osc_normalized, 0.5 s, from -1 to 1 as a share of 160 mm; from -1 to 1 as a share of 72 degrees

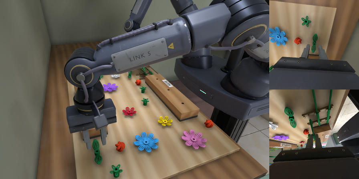R 345 -213 86, 1 70 -71, -98 15 14, 7. L 656 182 65, 0 0 -100, 100 0 0, 30. Base. Camera 681 511 432, -32 -79 -53, -93 37 2

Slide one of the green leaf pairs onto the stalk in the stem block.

[-0.090, 0.518, 0.081, 0.004, 0.534, -0.529, 1.00, 0.000, 0.000, 0.000, 0.000, 0.000, 0.000, 0.45, 0.000, 0.000, 0.000]
